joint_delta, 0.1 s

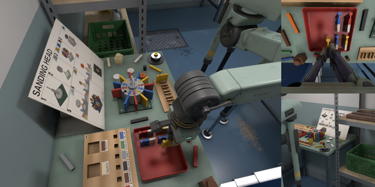R joints -65 110 90 86 70 92 2, 745 193 905, 0 0 -100, -39 -92 0, 7. Torso joints 587. Base. Camera 939 286 1392, -34 -51 -79, -83 56 0

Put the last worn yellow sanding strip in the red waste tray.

R497482516516517479494493 B500500500
